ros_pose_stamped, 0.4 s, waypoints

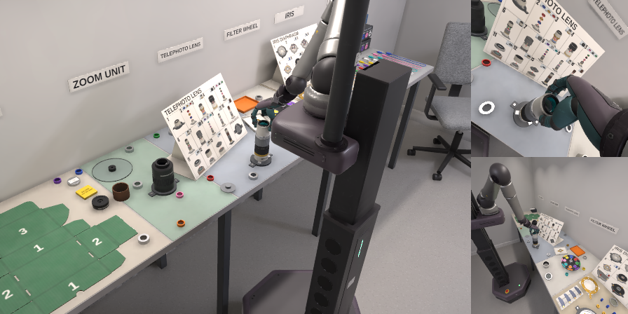R 393 -121 169, -1 2 -100, 99 16 0, 46, tips 14 15 125, 24 75 125, 6 77 125, -10 43 56, -22 42 51. Base. Camera -538 1064 1056, 55 -61 -57, -73 -69 3
pose: {position: {x: 0.3934, y: -0.1214, z: 0.1690}, orientation: {x: -0.648, y: -0.762, z: -0.005, w: 0.008}}
gripper: {position: 0.0458}
thumb: {thumb_x: 0.0143, thumb_y: 0.0150, thumb_z: 0.1246}
index: {index_x: 0.0240, index_y: 0.0751, index_z: 0.1254}
middle: {middle_x: 0.0064, middle_y: 0.0766, middle_z: 0.1254}
ring: {ring_x: -0.0101, ring_y: 0.0425, ring_z: 0.0560}
little: {little_x: -0.0219, little_y: 0.0417, little_z: 0.0506}
base: {forward: 0.0000, left: 0.0000, turn_left: 0.000}

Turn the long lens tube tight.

pose: {position: {x: 0.3948, y: -0.1239, z: 0.1696}, orientation: {x: -0.645, y: -0.765, z: 0.000, w: 0.000}}
gripper: {position: 0.0325}
thumb: {thumb_x: 0.0141, thumb_y: 0.0157, thumb_z: 0.1246}
index: {index_x: 0.0240, index_y: 0.0758, index_z: 0.1254}
middle: {middle_x: 0.0063, middle_y: 0.0768, middle_z: 0.1254}
ring: {ring_x: -0.0103, ring_y: 0.0419, ring_z: 0.0564}
little: {little_x: -0.0215, little_y: 0.0417, little_z: 0.0505}
base: {forward: 0.0000, left: -0.0001, turn_left: 0.000}
